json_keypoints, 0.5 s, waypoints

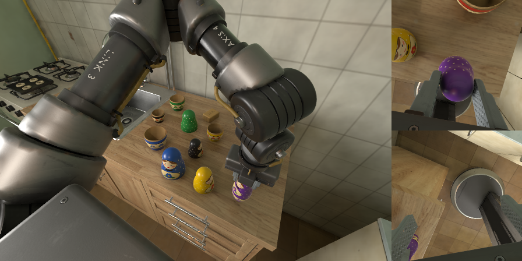R 355 -242 301, 0 0 -100, -78 -63 0, 110. L 396 47 153, 18 0 -98, 5 -100 1, 41. Base. Head 31 43. Camera 121 41 562, 63 38 -68, 51 -86 0
{"right": {"points": [354.4, -242.1, 421.5, 405.2, -200.7, 301.7, 304.3, -282.8, 301.2]}, "left": {"points": [373.9, 46.9, 271.2, 397.2, 17.0, 153.3, 394.2, 77.6, 153.0]}, "base": [0.0, 0.0, 0.000], "head": [0.539, 0.749]}

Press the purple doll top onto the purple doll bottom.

{"right": {"points": [355.2, -241.0, 421.4, 405.8, -199.8, 301.5, 305.0, -281.8, 301.2]}, "left": {"points": [443.9, 219.0, 323.3, 466.7, 193.7, 205.3, 464.1, 245.5, 205.1]}}
